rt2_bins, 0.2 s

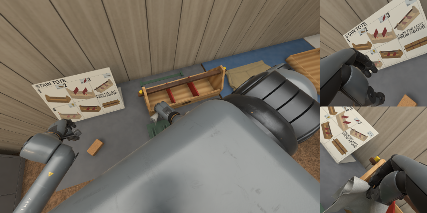R 348 -202 168, 40 -4 -91, 91 9 40, 0, tips 16 36 124, 24 53 125, 6 52 126, -14 43 56. L 457 196 257, 1 -1 -100, -100 0 -1, 46, tips 17 -16 123, 26 -78 125, 6 -78 124, -13 -40 66. Base. Head -36 64. Camera 100 -36 847, 35 -26 -90, -58 -81 0

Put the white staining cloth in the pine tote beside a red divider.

0 126 109 128 132 118 102 254 128 128 128 128 128 128 128 128 128 128 128 128 128 128 128 128 128 128 132 128 128 128 128 128 128 128 128 128 128 128 128 128 128 128 128 128
